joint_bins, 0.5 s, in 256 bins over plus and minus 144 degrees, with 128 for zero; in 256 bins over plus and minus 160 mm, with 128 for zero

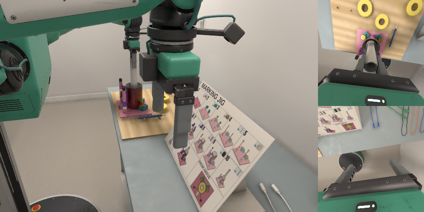R joints 11 112 2 105 115 -97 14, 424 -549 384, 0 0 -100, 0 -100 0, 110. L joints 110 52 -102 117 102 -88 63, 504 231 255, 0 1 -100, -1 -100 -1, 33. Torso joints 651. Base. Camera 313 -871 579, 26 86 -44, 96 -27 2

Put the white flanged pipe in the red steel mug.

128 128 128 128 128 128 128 255 124 128 124 129 122 133 129 55 128 128 128 128
